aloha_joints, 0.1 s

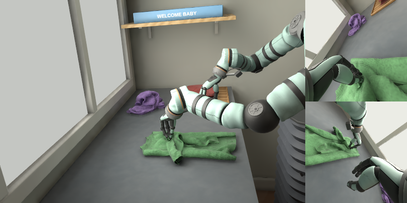R joints 37 45 -37 125 64 -96 67, 445 -131 892, 1 0 -100, 91 42 1, 22, tips 13 22 104, 18 57 106, 3 56 105. L joints 55 18 -40 65 61 -67 19, 603 26 812, 0 0 -100, -77 64 1, 0, tips 12 -31 106, 17 -42 105, 5 -42 105. Torso joints 251. Base. Camera 438 987 1290, 21 -92 -32, -98 -19 -9
[0.968, 0.313, -0.691, 1.142, 1.069, -1.165, 0.330, 0.00, 0.012, -0.031, 0.106, 0.017, -0.042, 0.105, 0.005, -0.042, 0.105, 0.639, 0.788, -0.646, 2.187, 1.113, -1.678, 1.174, 0.27, 0.013, 0.022, 0.104, 0.018, 0.057, 0.106, 0.003, 0.056, 0.105, 0.251, 0.000, 0.000, 0.000]

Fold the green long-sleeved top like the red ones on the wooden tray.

[0.965, 0.310, -0.693, 1.143, 1.064, -1.161, 0.331, 0.00, 0.015, -0.056, 0.095, 0.016, -0.027, 0.099, 0.004, -0.034, 0.101, 0.639, 0.788, -0.646, 2.187, 1.113, -1.678, 1.174, 0.28, 0.013, 0.022, 0.104, 0.018, 0.056, 0.106, 0.003, 0.056, 0.105, 0.251, 0.000, 0.000, 0.000]
